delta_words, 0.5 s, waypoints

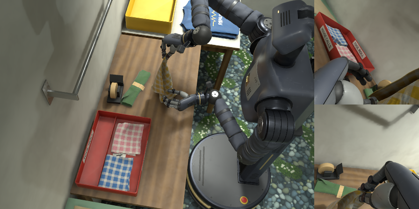R 71 991 897, -20 98 -2, -75 -14 64, 0, tips 14 40 126, 24 49 125, 8 51 127, -10 43 56, -22 42 51. L 90 1196 833, -86 8 51, 51 0 86, 31, tips 15 -24 125, 23 -70 125, 6 -70 125, -10 -40 66, -22 -39 60. Base. Camera 2099, 3 84 54, 100 -3 0

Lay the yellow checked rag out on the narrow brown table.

R right 0t501518494i498495498m498492496r500500500l500500500 L left 35 down 1 away 3 tipaway 0 close 2t500499500i500500500m500500500r500499500l500500500 B500500500
